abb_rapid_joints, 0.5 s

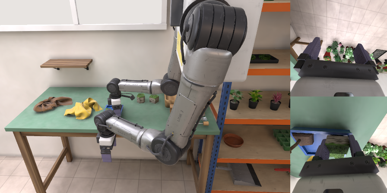R joints 3 11 8 83 11 -88 -25, 412 -369 52, 0 0 -100, -27 96 0, 55. L joints 8 -7 -35 79 -1 -89 36, 379 -17 55, 0 0 -100, 0 100 0, 94. Torso joints 571. Base. Camera 157 697 710, 7 -89 -46, -100 -6 -2
T_ROB_R: MoveAbsJ [3.4,11.4,7.9,83.3,10.9,-88.4,-24.6], vmax, fine, tool0;
T_ROB_R: g_MoveTo 55.2;
T_ROB_L: MoveAbsJ [7.8,-6.6,-35.1,78.6,-0.9,-88.8,35.6], vmax, fine, tool0;
T_ROB_L: g_MoveTo 94.0;
Set_torso [570.9];
Set_base [0.0,0.0,0.0];

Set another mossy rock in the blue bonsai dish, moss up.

T_ROB_R: MoveAbsJ [3.7,11.2,7.7,80.8,10.7,-86.0,-24.9], vmax, fine, tool0;
T_ROB_R: g_MoveTo 39.7;
